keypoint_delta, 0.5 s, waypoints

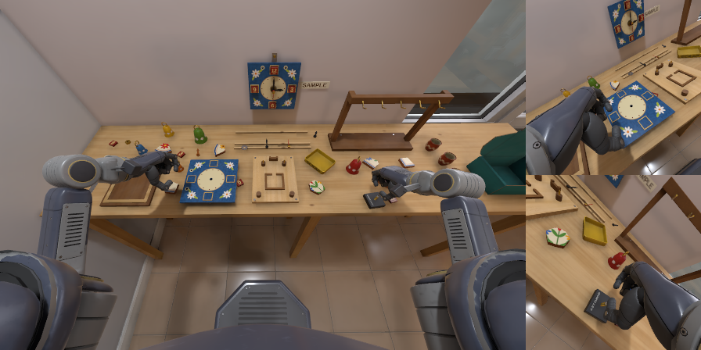R 394 575 338, 0 100 0, -19 0 98, 10, tips 17 29 106, 17 65 108, 6 43 74, -10 40 66, -22 39 59. L -269 490 332, 34 94 0, -16 6 -98, 18, tips 17 -24 107, 17 -70 107, 6 -44 74, -10 -40 66, -21 -39 59. Base. Head 0 55. Camera 1487, 0 82 57, 100 0 0

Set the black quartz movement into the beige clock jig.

R512511491504500506495500494t500500501i500500500m500500500r500500500l500500500 L500500500499500496501500505t500500500i500500500m500500500r500500500l501500500 B500500500
